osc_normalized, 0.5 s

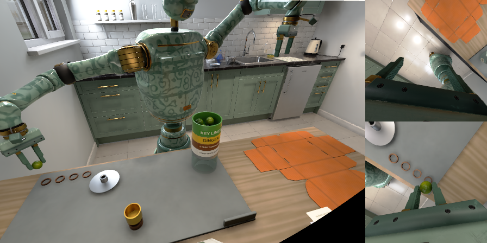R 88 -692 932, 17 4 -98, 34 -94 2, 30. L 424 392 1232, 0 0 -100, 0 -100 0, 110. Base. Camera 781 -557 1366, -66 55 -51, 64 77 -2

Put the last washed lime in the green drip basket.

[0.317, 0.456, 0.381, 0.000, 0.000, 0.000, 0.48, 0.000, 0.000, 0.000, 0.000, 0.000, 0.000, -1.00, 0.000, 0.000, 0.000]
